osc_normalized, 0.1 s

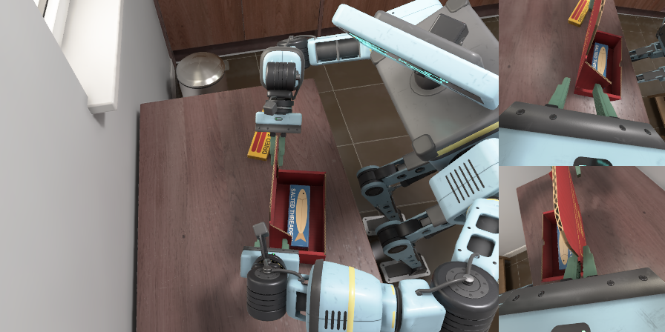R 533 53 148, 18 70 -69, 97 -23 1, 6. L 583 271 147, -15 -70 -69, -97 23 -2, 44. Base. Camera 631 621 974, -3 -56 -82, -99 14 -6

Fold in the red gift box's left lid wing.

[0.000, 0.000, 0.000, 0.000, 0.000, 0.000, 0.88, -0.009, -0.069, 0.001, 0.000, 0.000, 0.000, 0.20, 0.000, 0.000, 0.000]
